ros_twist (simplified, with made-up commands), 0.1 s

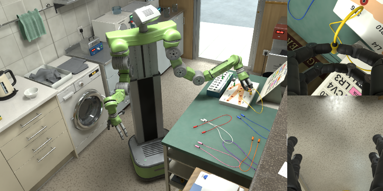R 397 -341 912, -2 3 -100, 87 48 0, 126, tips 18 -74 147, 18 74 147, -18 74 147, -18 -74 147. L 364 701 947, 59 20 -78, -79 31 -53, 6, tips 18 9 131, 18 -13 130, -18 -5 128, -18 6 129. Base. Camera 1724 -426 2111, -80 18 -57, 28 96 -9

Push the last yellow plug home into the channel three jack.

right_twist: {linear: {x: 0.004, y: 0.001, z: -0.001}, angular: {x: 0.00, y: 0.00, z: 0.00}}
right_gripper: {position: 0.126}
right_thumb: {thumb_x: 0.000, thumb_y: 0.000, thumb_z: 0.000}
right_index: {index_x: 0.000, index_y: 0.000, index_z: 0.000}
right_middle: {middle_x: 0.000, middle_y: 0.000, middle_z: 0.000}
right_ring: {ring_x: 0.000, ring_y: 0.000, ring_z: 0.000}
left_twist: {linear: {x: 0.000, y: 0.000, z: 0.000}, angular: {x: 0.00, y: 0.00, z: 0.00}}
left_gripper: {position: 0.000}
left_thumb: {thumb_x: -0.004, thumb_y: 0.020, thumb_z: 0.015}
left_index: {index_x: 0.000, index_y: -0.030, index_z: 0.020}
left_middle: {middle_x: 0.000, middle_y: -0.030, middle_z: 0.020}
left_ring: {ring_x: 0.000, ring_y: 0.025, ring_z: 0.020}
cmd_vel: {linear: {x: 0.000, y: 0.000}, angular: {z: 0.00}}
